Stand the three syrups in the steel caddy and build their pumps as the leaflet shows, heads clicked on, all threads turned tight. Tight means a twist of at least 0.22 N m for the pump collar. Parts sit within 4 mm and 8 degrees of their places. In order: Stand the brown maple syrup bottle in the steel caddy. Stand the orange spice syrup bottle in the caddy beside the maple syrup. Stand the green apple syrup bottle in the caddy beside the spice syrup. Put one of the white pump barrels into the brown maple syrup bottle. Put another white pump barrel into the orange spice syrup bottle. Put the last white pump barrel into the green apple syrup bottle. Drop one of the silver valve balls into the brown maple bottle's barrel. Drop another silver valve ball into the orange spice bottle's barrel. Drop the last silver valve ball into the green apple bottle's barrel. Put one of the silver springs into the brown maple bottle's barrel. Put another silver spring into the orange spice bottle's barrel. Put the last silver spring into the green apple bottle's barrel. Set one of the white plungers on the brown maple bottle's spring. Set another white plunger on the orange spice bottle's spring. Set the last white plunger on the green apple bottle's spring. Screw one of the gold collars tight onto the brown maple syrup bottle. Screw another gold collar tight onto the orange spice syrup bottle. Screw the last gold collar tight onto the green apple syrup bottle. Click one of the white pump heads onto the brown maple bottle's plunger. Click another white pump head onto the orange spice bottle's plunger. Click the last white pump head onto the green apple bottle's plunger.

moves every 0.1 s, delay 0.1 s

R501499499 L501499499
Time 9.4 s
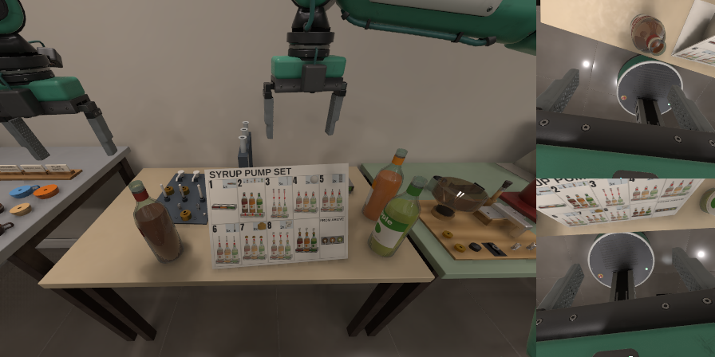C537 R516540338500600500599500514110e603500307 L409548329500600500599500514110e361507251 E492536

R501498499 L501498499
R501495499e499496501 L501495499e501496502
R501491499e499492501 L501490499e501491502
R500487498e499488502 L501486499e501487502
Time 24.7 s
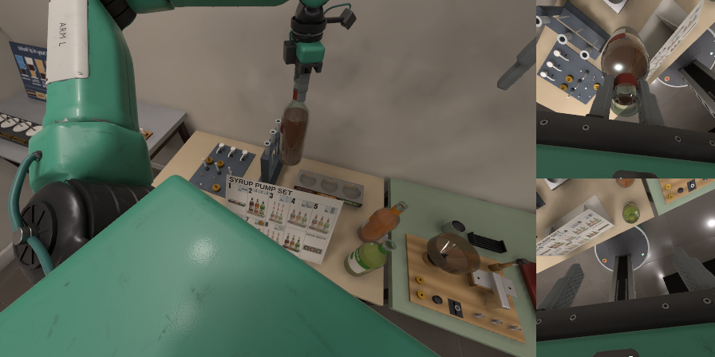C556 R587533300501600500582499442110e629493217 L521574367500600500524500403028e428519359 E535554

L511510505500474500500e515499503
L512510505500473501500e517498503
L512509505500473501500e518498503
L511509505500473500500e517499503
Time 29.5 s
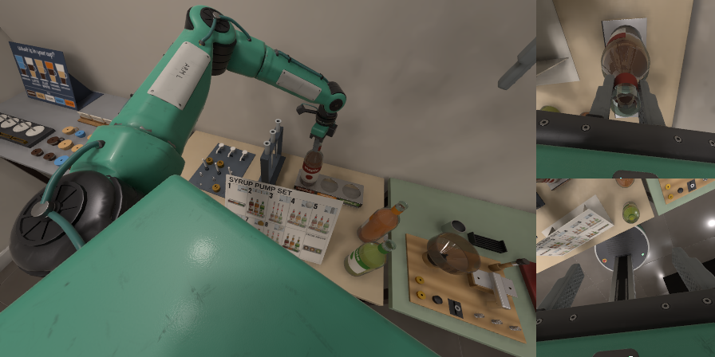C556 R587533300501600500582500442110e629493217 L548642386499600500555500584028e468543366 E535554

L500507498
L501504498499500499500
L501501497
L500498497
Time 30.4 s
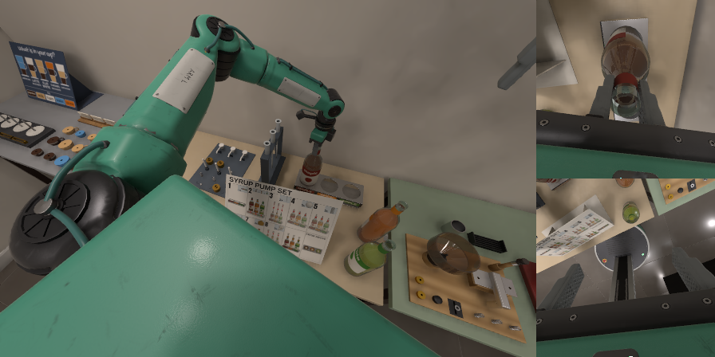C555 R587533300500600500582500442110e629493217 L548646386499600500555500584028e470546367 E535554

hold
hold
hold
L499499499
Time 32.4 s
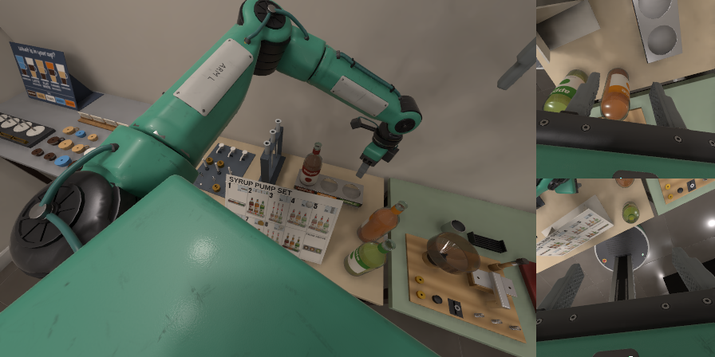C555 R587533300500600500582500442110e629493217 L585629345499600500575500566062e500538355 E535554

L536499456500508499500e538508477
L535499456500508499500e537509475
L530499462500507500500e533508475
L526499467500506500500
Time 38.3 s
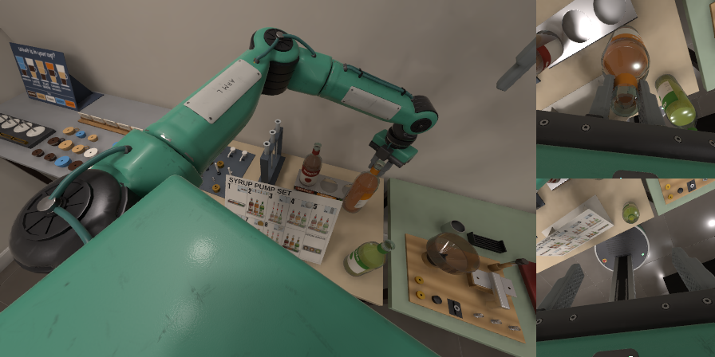C555 R587533300500600500582500442110e629493217 L589629350500600500545500411028e499547356 E535554

L488494515500527500500e492503505
L489495515500526500500e491504505
L489495516500526499500e491503505
L489495515500526500500e493505504
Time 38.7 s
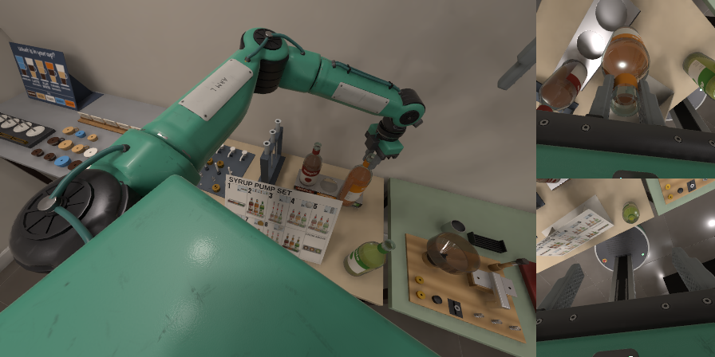C555 R587534300500600500582500442110e629494217 L584630358500600500506500400028e494549359 E535554

L489494515500526500500e492504504
Re500500503 L490494515501526499500e493503503
L490495515501526499500e493502503
L489495514500526500500e494504503
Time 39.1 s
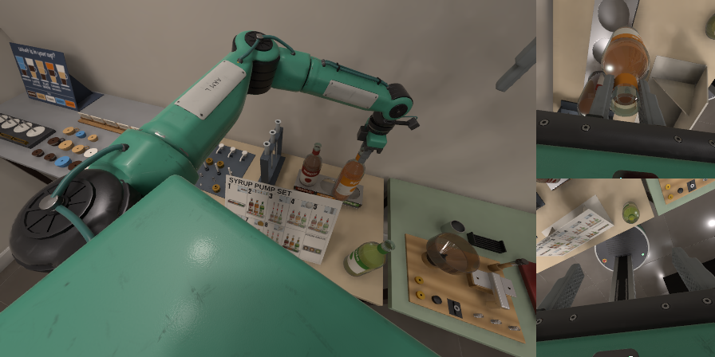C556 R587533300500600500582500442110e629494217 L580630365500600500466500406028e490550361 E535554

L489495515500526500500e493503503
L489495515501526499500e493501503
L489496514501525499500e493503503
L490493514500525500500e495503502
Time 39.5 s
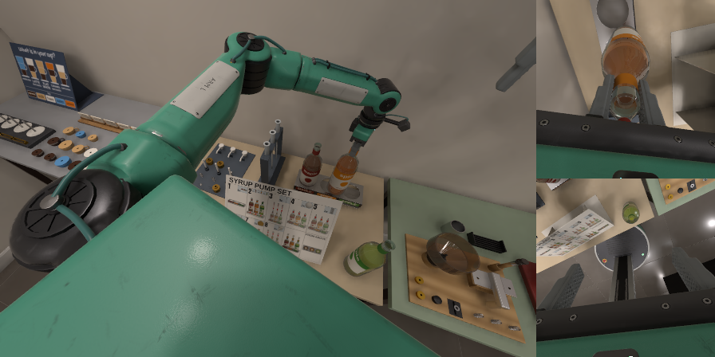C556 R587533300500600500582500442110e629493217 L576630372500600500432500427028e486551362 E535554

Re500501502 L491494513500522500500e496504501
L493495508501516500500e499504501
Re499499503 L496494504501509499500e500502500
Re499500502 L498494501500504499500e502501499
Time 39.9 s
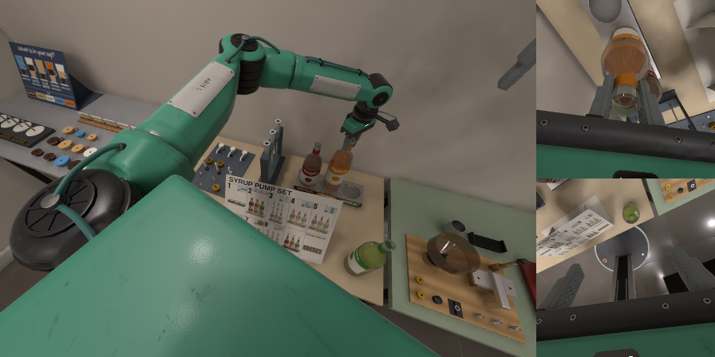C556 R587533300500600500582500442110e628493216 L573630377500600500414500450028e483552363 E535554

Re502505505 Le504501499
hold
hold
hold
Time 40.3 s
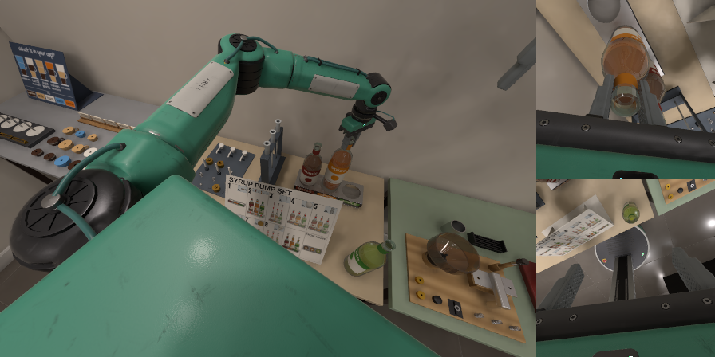C556 R587533300500600500582500442110e629493217 L573630377500600500413500451028e483552363 E535554

hold
L498494498
L499493497
L499493497
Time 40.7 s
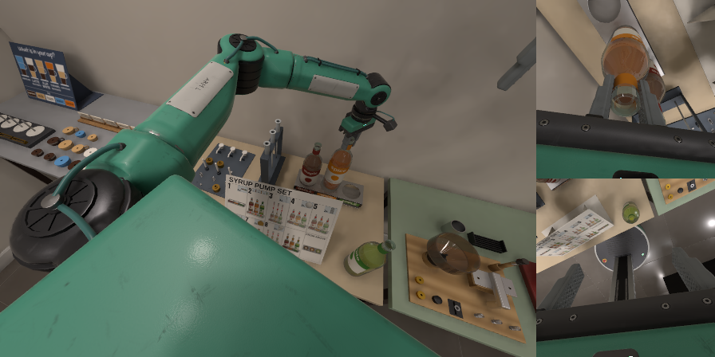C556 R587533300500600500582500442110e629493217 L573630377500600500413500451028e483552363 E535554

hold
hold
hold
L497499501
L495503502
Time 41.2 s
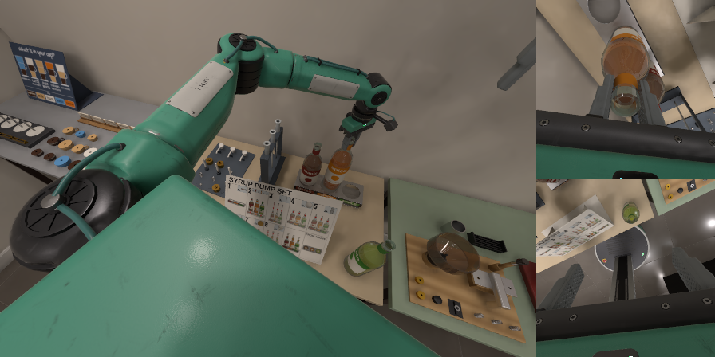C556 R587533300500600500582500442110e629493217 L573630377500600500413500451028e483552363 E535554

L495504501
L497504499
L499506498
L500507498
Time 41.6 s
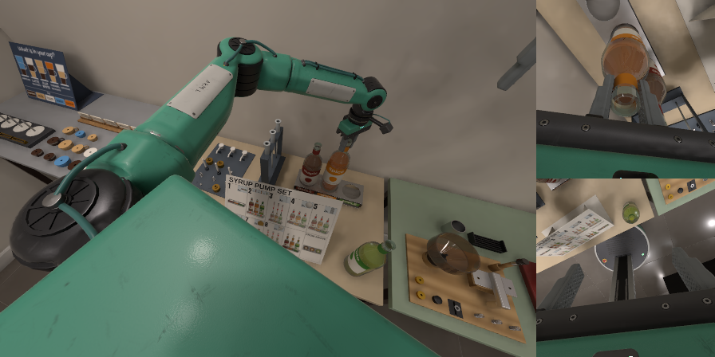C556 R587533300500600500582500442110e629493217 L572634378500600500413500451028e483555363 E535554

L500507498e507505498
Re500502504 L499509498e508507497
Re500502505 L499509498e507509497
L499508498e506507498
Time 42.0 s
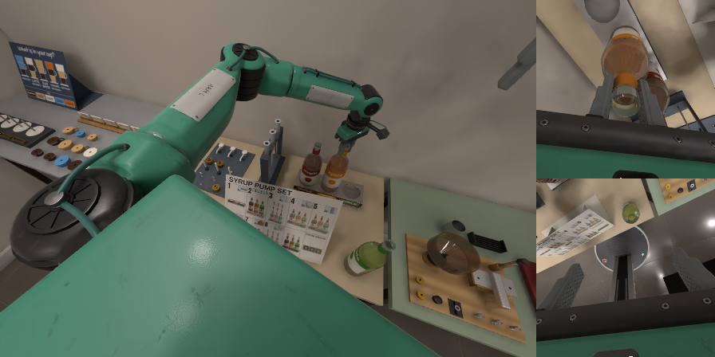C556 R587533300500600500582500442110e629494217 L572641378500600500413500451028e484558363 E535554

Re501503503 L499505498e506507498
L499503498e505504498
L500500498
L499499498
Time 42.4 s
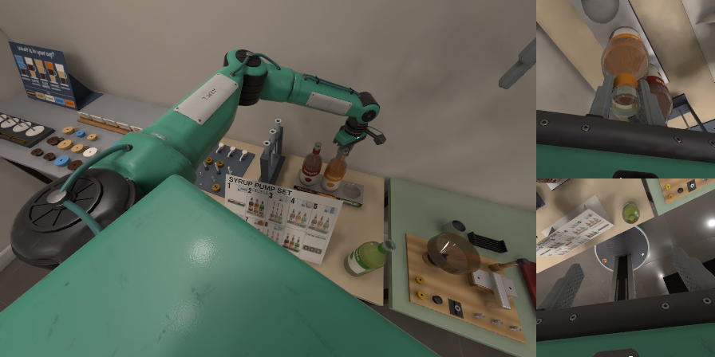C556 R587533300500600500582500442110e629494217 L572645377500600500413500451028e485560363 E535554

hold
hold
L499500499500500500534
hold
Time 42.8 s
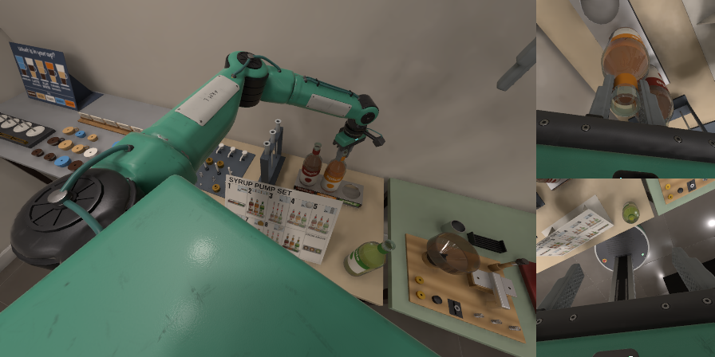C555 R587533300500600500582500442110e629494217 L573646378500600500413500451036e486560363 E535554

hold
hold
L499497499
L499491499
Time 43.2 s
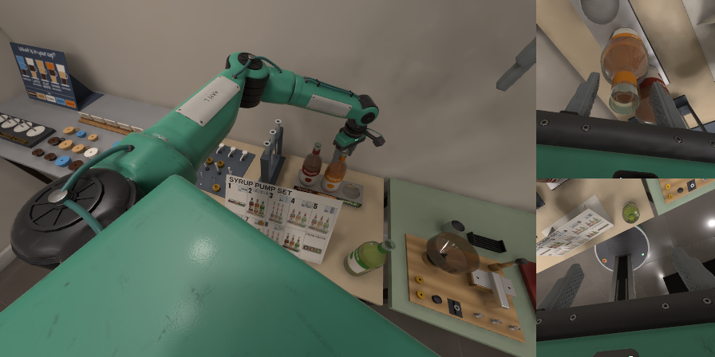C555 R587533300500600500582500442110e629494218 L573646378500600500413500451062e486560363 E535554

L498480499
L498468499
L499464495
L500469490e500484500
